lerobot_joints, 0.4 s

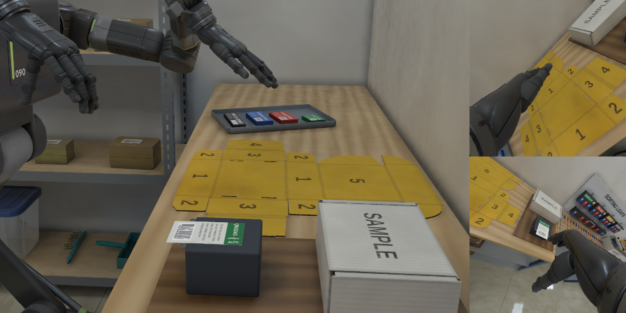R joints 19 107 4 124 93 -66 37, 385 -371 1094, 0 0 -100, 100 0 0, 96, tips 15 -12 123, 21 106 124, 4 106 125, -13 107 122, -28 104 102. L joints 79 14 -54 94 40 -106 56, 546 30 1043, 0 0 -100, -100 0 0, 31, tips 63 -99 77, 26 -140 101, 4 -149 107, -17 -141 101, -39 -121 88. Torso joints 271. Base. Camera 890 -1153 1302, -25 91 -32, 96 27 1
{"right_j1.pos": 18.6, "right_j2.pos": 107.1, "right_j3.pos": 4.0, "right_j4.pos": 124.2, "right_j5.pos": 93.3, "right_j6.pos": -65.8, "right_j7.pos": 37.4, "right_grip.pos": 100, "right_thumb_x.pos": 14.9, "right_thumb_y.pos": -12.0, "right_thumb_z.pos": 123.1, "right_index_x.pos": 21.1, "right_index_y.pos": 105.6, "right_index_z.pos": 124.2, "right_middle_x.pos": 3.9, "right_middle_y.pos": 106.3, "right_middle_z.pos": 125.3, "right_ring_x.pos": -12.5, "right_ring_y.pos": 106.7, "right_ring_z.pos": 121.6, "right_little_x.pos": -28.2, "right_little_y.pos": 104.4, "right_little_z.pos": 102.2, "left_j1.pos": 79.0, "left_j2.pos": 13.8, "left_j3.pos": -54.1, "left_j4.pos": 94.0, "left_j5.pos": 39.9, "left_j6.pos": -105.7, "left_j7.pos": 56.4, "left_grip.pos": 32, "left_thumb_x.pos": 63.5, "left_thumb_y.pos": -99.0, "left_thumb_z.pos": 76.6, "left_index_x.pos": 26.3, "left_index_y.pos": -140.5, "left_index_z.pos": 100.7, "left_middle_x.pos": 3.8, "left_middle_y.pos": -148.7, "left_middle_z.pos": 106.8, "left_ring_x.pos": -17.2, "left_ring_y.pos": -141.4, "left_ring_z.pos": 100.7, "left_little_x.pos": -38.9, "left_little_y.pos": -121.0, "left_little_z.pos": 87.9, "t1.pos": 270.6, "forward.pos": 0.0, "left.pos": 0.0, "turn_left.pos": 0.0}

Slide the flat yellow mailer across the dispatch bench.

{"right_j1.pos": 18.6, "right_j2.pos": 107.1, "right_j3.pos": 4.0, "right_j4.pos": 124.1, "right_j5.pos": 93.3, "right_j6.pos": -65.8, "right_j7.pos": 37.3, "right_grip.pos": 96, "right_thumb_x.pos": 53.2, "right_thumb_y.pos": 18.1, "right_thumb_z.pos": 121.6, "right_index_x.pos": 22.6, "right_index_y.pos": 120.2, "right_index_z.pos": 117.2, "right_middle_x.pos": 3.9, "right_middle_y.pos": 117.3, "right_middle_z.pos": 123.3, "right_ring_x.pos": -13.1, "right_ring_y.pos": 112.2, "right_ring_z.pos": 119.6, "right_little_x.pos": -28.7, "right_little_y.pos": 105.8, "right_little_z.pos": 101.2, "left_j1.pos": 79.0, "left_j2.pos": 13.8, "left_j3.pos": -54.1, "left_j4.pos": 94.0, "left_j5.pos": 39.9, "left_j6.pos": -105.7, "left_j7.pos": 56.4, "left_grip.pos": 29, "left_thumb_x.pos": 56.4, "left_thumb_y.pos": -103.4, "left_thumb_z.pos": 75.0, "left_index_x.pos": 26.7, "left_index_y.pos": -142.8, "left_index_z.pos": 97.5, "left_middle_x.pos": 4.8, "left_middle_y.pos": -153.1, "left_middle_z.pos": 102.0, "left_ring_x.pos": -17.4, "left_ring_y.pos": -145.0, "left_ring_z.pos": 97.6, "left_little_x.pos": -39.8, "left_little_y.pos": -122.9, "left_little_z.pos": 85.5, "t1.pos": 270.6, "forward.pos": 0.0, "left.pos": 0.0, "turn_left.pos": 0.0}
